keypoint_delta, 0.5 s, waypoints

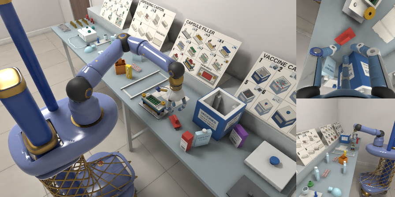R 144 775 733, 7 100 3, 75 -7 66, 30, tips 0 -23 146, 19 11 146, -20 11 146. Base. Camera 906, 0 69 72, 100 0 0

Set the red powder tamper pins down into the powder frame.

R512512491514498479467503519t500500501i500500500m500500500
